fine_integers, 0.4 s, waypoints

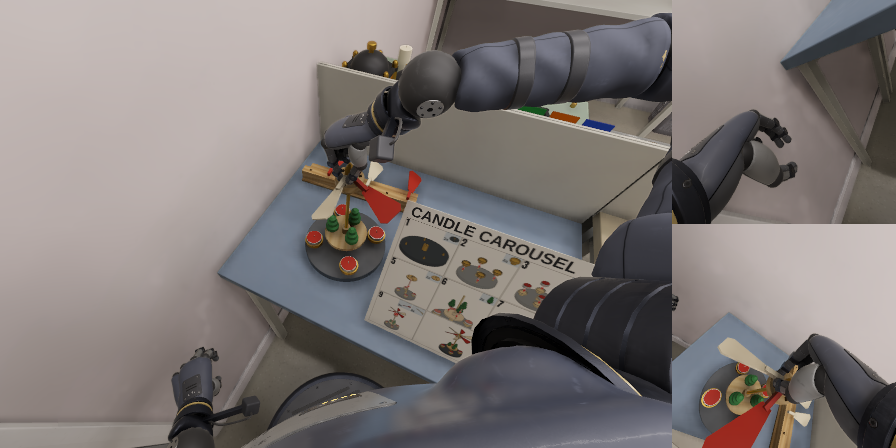R 458 -175 1036, 3 -2 -100, 74 67 0, 0, tips 16 36 124, 16 54 126, 6 45 63, -10 43 57, -22 41 52. L 309 200 687, 26 2 -97, -96 -8 -26, 30, tips 15 -24 124, 23 -69 125, 7 -69 125, -10 -40 66, -21 -39 60. Base. Head -21 55. Camera 116 -26 1419, 53 -21 -82, -36 -93 0
45822,-17500,103598,12541,28426,-178,0,1620,3644,12395,1622,5382,12604,637,4517,6298,-995,4283,5675,-2182,4136,5162,30924,20043,68677,-21672,19869,-2646,3014,1466,-2386,12419,2334,-6891,12544,651,-6909,12528,-1011,-3989,6604,-2131,-3883,5960,0,0,0,-3717,9662

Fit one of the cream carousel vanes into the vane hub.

45448,-17260,102900,11612,28255,34,56,1877,6481,11049,2120,2721,11282,640,4435,6302,-993,4280,5597,-2169,4216,5083,30959,20023,68672,-21675,19871,-2640,3013,1470,-2408,12393,2319,-6903,12538,654,-6913,12524,-1018,-3987,6602,-2100,-3893,5966,1,0,0,-3691,9662
